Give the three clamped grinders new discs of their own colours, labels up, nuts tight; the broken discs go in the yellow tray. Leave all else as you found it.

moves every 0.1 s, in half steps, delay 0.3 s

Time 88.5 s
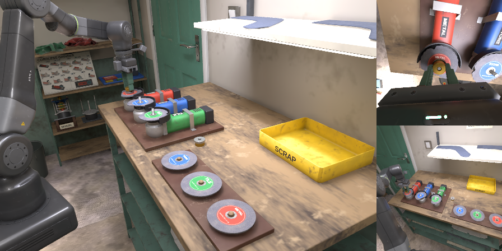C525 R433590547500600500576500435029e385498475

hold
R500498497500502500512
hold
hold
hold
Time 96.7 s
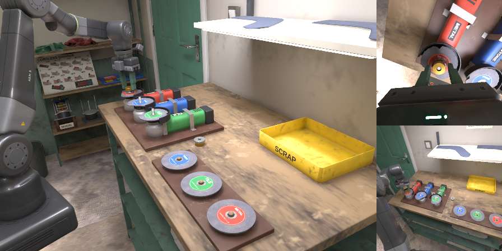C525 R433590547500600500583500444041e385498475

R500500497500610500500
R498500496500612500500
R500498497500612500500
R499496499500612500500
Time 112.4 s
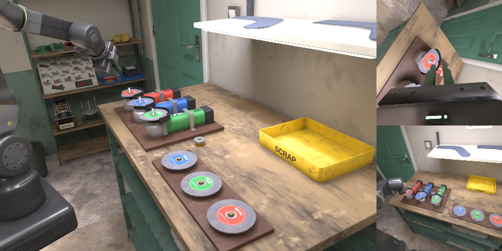C525 R426570540519572567523431568016e367485433

R499500501
hold
R500500500
hold
hold
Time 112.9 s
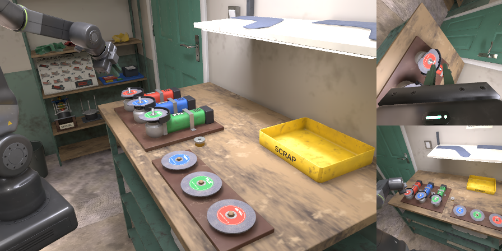C525 R425570540519572567523431568016e368485433

hold
R499500501501500499500
R497504506504500498500
R498510511510502498500
R495514517513502498500
R492516520517504497500
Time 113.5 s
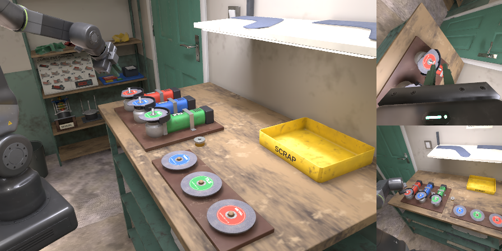C525 R425571541519571568523430568016e368485434

R491520522520504494500
R492522520522506494500
R492522517525508493500
R492520512527510492500
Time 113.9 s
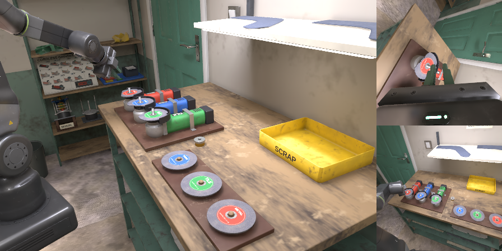C525 R424574545523562575522422558016e369485437

R493518504528510490500
R494514495528512488500
R495510485528514488500
R496504477526514486500
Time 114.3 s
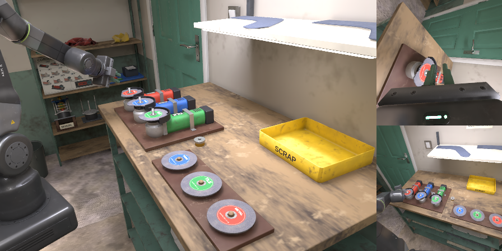C525 R423579548531545583521411541016e370486443

R499500472525514485500
R500496465525514485500
R499494460522514485500
R499490460519512485500
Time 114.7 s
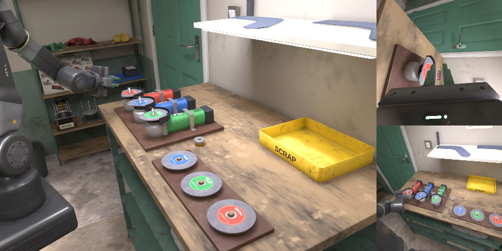C525 R422580543543525586515403521016e370487449

R499488463516510485500
R499488466514508488500
R499490472510506490500
R499492480507506493500
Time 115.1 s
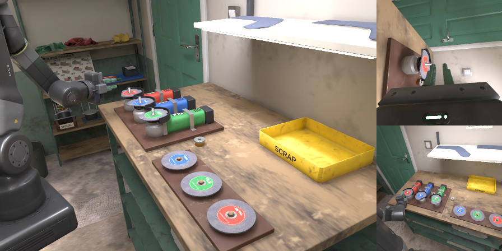C525 R422579535553508585505400506016e370489455

R500496489504504496500
hold
hold
R500502500
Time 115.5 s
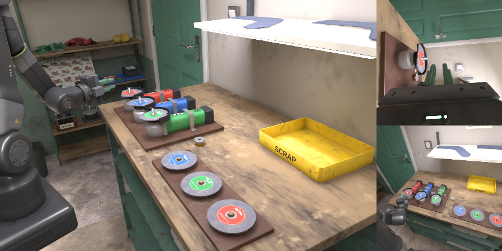C525 R421577531556500583500400500016e370489457

R501514501
R504530504
R506554508
R508570512
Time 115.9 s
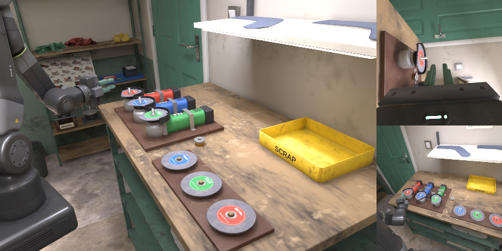C525 R421578531556500583500400500016e370490459

R512564517
R516546521
R518522522
R519506526
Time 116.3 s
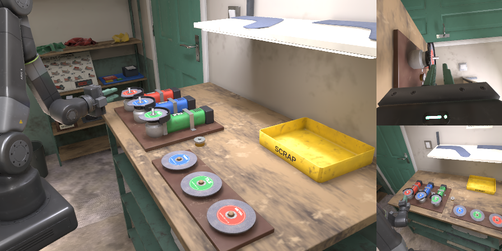C525 R423591534556500583500400500016e374499480

R518498525
R516498521
R509498511
R503498503
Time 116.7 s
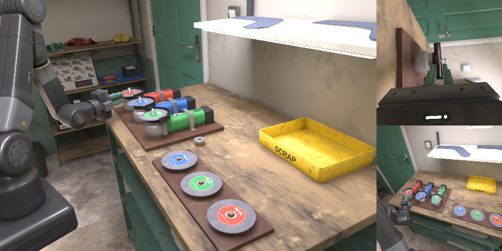C525 R427594540556500583500400500016e377503485

hold
R500500497500500500484
hold
hold
hold
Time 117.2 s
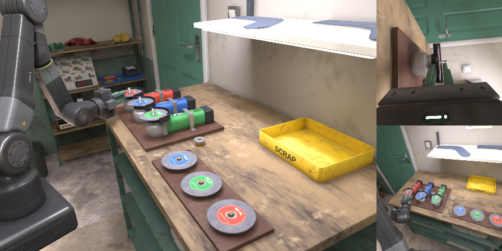C525 R428594541556500583500400500016e378503485

hold
hold
hold
hold
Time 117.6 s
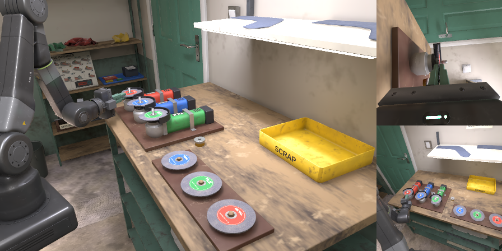C525 R428594541556500583500400500002e378503485

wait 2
R500484497
R500468497
R498452496
R504444496501502499500
R526438483504510496500
R553434467505522494500
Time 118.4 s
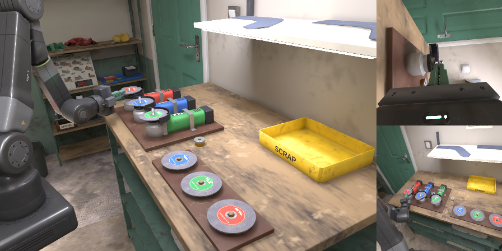C525 R428589541556500583500400500002e376498478

R579428453508534491500
R595426441507542490500
R608438434503548491500
R615454426500554494500
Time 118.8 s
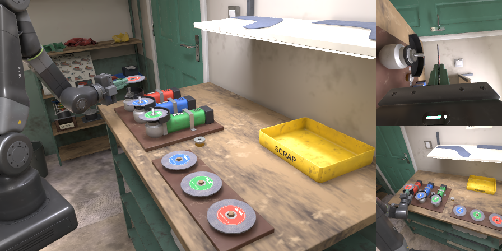C525 R438575535568495574495400497002e376492464

R619472425494558500500
R620486423492558506500
R619498422489556512500
R617508421491556516500
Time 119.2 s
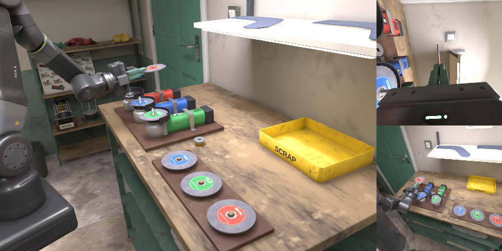C525 R462565521590492544491400500002e379490456

R616512419492552520500
R615514421494548524500
R613514422498544526500
R612514427500540527500
